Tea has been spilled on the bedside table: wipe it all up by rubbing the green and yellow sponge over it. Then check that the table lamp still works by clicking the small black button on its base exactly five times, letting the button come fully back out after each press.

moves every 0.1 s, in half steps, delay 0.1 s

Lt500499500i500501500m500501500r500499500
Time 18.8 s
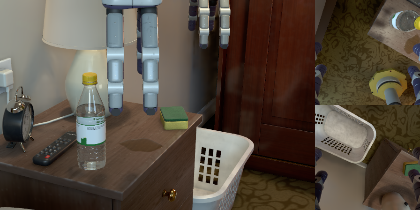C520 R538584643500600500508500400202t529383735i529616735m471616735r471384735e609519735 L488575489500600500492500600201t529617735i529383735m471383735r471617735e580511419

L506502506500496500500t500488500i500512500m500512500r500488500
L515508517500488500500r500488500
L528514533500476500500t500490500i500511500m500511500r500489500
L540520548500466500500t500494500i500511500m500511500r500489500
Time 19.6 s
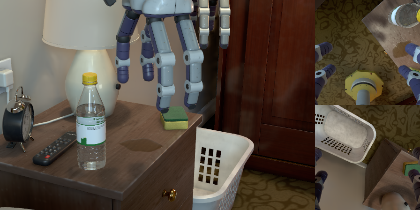C520 R538584643500600500508500400202t529383735i529616735m471616735r471384735e609519735 L502583509499600499447501585159t529596735i529411735m471411735r471589735e580508421

L545538600504450498500t500492500i500511500m500511500r500489500e474476539
L539536604504452498500t500491500i500511500m500511500r500489500e470472547
L531534606504456498500t500491500i500511500m500511500r500489500e465472556
L525536609506456498500t500491500i500505500m500505500r500496500e463472564
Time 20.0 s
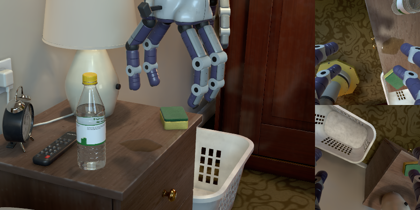C520 R538584643500600500508500400202t529383735i529616735m471616735r471384735e608519735 L511591532499600497419501558133t529584735i529425735m471425735r471575735e572501433

L519536611506458498500t500491500i500505500m500505500r500495500e461474570
L515534609506462498500t500490500e460476576
L511536611506464500500t500499500i500505500m500505500r500495500e460480582
L505536610506464500500t500492500i500518499m500518499r500482499e462482586
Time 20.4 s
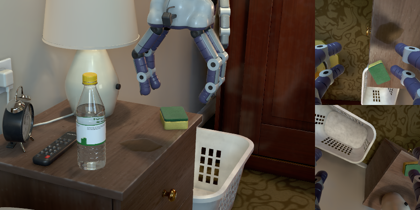C520 R538584643500600500508500400202t529383735i529616735m471616735r471384735e608519735 L514600556500600498404501529118t529574735i529430735m471430735r471570735e563494452

L503532606504466500500t500498500i500504500m500504500r500496500e456506578
L501530598504470500500t500487499i500512499m500512499r500488499e457522568
L502528580506476502500t500500499i500490500m500490500r500510500e469518555
L501518558506482502500t500502500e484506537
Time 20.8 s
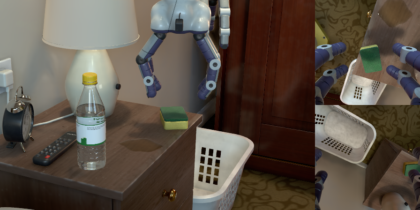C520 R538584643500600500508500400202t529383735i529616735m471616735r471384735e608519735 L515607577501600498400501505099t529565734i529440734m471440734r471560734e554495471

L500506532506490502500
L497502512
hold
L498500500
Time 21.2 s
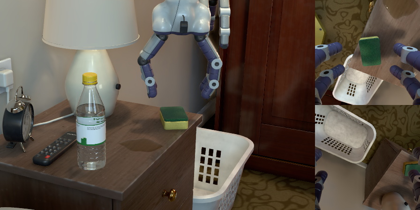C520 R538584643500600500508500400202t529383735i529616735m471616735r471384735e609519735 L515607581500600499400500500114t529570735i529430734m471430734r471570734e553494473

hold
hold
L496520506
L491540512
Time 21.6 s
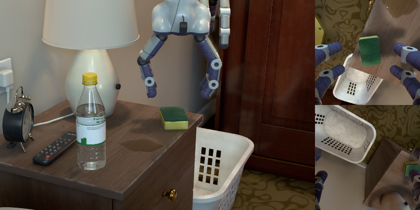C520 R538584643500600500508500400202t529383735i529616735m471616735r471384735e609519736 L515609581500600500400500500114t529570735i529430734m471430734r471570734e553495473

L489554513
L491552512
L498546508
L500542502
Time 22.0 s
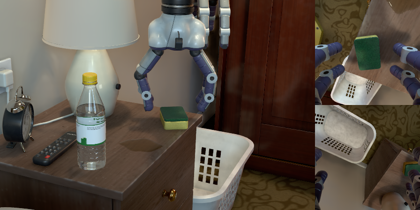C520 R538584643500600500508500400202t529383735i529616735m471616735r471384735e609519735 L513620584500600500400500500114t529570735i529430734m471430734r471570734e549501478

L500538500e494510504
L500534500e496506504
L500518500
hold
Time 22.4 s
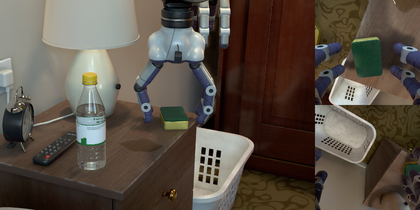C520 R538584643500600500508500400202t529383735i529616735m471616735r471384735e609519736 L513627584500600500400500501114t529570735i529430734m471430734r471570734e548503479

hold
hold
Lt500494500i500506500m500506500r500494500
Lt500488500i500512500m500512500r500488500
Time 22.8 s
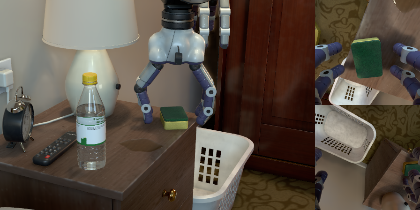C520 R538584643500600500508500400202t529383735i529616735m471616735r471384735e609519736 L513627584500600500400500500111t529568735i529431734m471431734r471569734e548502478

Lt500488500i500512500m500512500r500488500
Lt500488500i500512500m500512500r500488500
Lt500488500i500512500m500512500r500488500
Lt500488500i500512500m500512500r500488500
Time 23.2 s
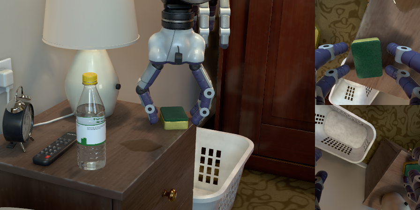C520 R538584643500600500508500400202t529383735i529616735m471616735r471384735e609519736 L513627584500600500400500500079t529551735i529447734m471447734r471553734e548502478

Lt500488500i500512500m500512500r500488500
Lt500494500i500512500m500512500r500488500
Lt500494500i500505500m500505500r500495500
Li500505500m500505500r500495500
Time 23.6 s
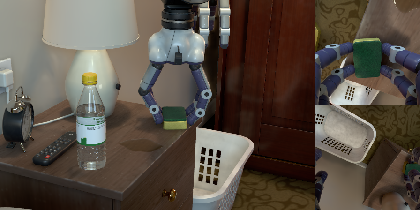C520 R538584643500600500508500400202t529383735i529616735m471616735r471384735e609519736 L513627584500600500400500500057t529541735i529458735m471459735r471542735e548502478

Lt500497499i500504499m500504499r500496499
Lt500493497i500512497m500511497r500488497
Lt500488496i500518495m500517495r500483495
Lt500488497i500517496m500517496r500483496
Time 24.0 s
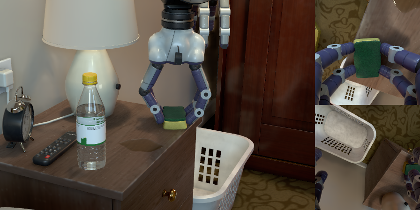C520 R538584643500600500508500400202t529383735i529616735m471616735r471384735e609519736 L513627584500600500400500500045t529535733i529464733m471465733r471536733e548502478

L500498500
L500480498m500509498
L496462490t500496500i500506499m500505499r500494499
L484464463t500498500i500503500m500502500r500497500
